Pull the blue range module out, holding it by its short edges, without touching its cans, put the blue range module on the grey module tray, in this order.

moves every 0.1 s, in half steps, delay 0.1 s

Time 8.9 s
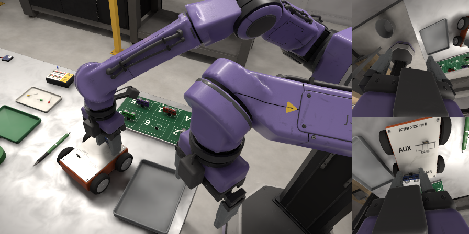C546 R466641362501600500420500560044e540549376 L518601307500600500443500582094e601551292

hold
hold
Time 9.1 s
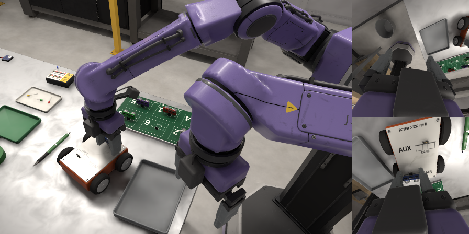C546 R466641362500600500420500560044e540549376 L518601307500600500443500582094e601551292

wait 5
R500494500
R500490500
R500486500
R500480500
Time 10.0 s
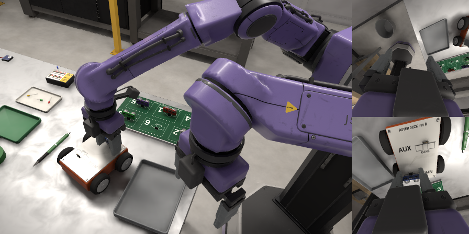C546 R466640362500600500420500560044e540549376 L518601307500600500443500582094e601551292

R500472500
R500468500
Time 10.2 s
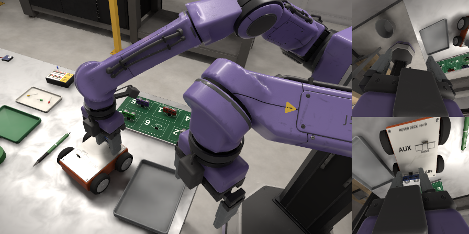C546 R466639362500600501420500560044e540548376 L518601307500600500443500582094e601551292

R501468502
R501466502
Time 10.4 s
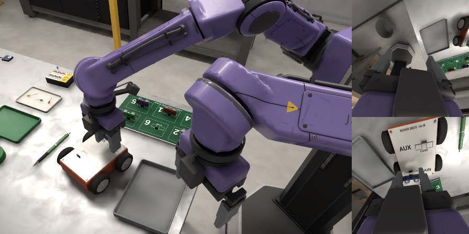C546 R466636362500600500420500560045e541547377 L518601307500600500443500582094e601551292

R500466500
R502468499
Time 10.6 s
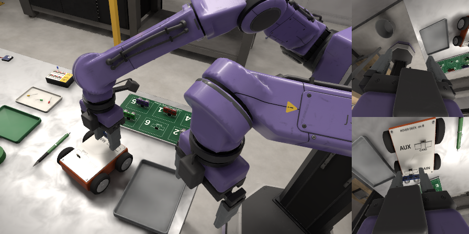C546 R465634362500600500420500561045e542545377 L518601307500600500443500582094e601551292

R502478499
R500488500
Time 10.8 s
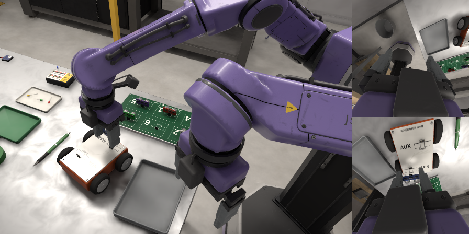C546 R466631362500600500420500560044e542545377 L518601307500600500443500582094e601551292

hold
hold
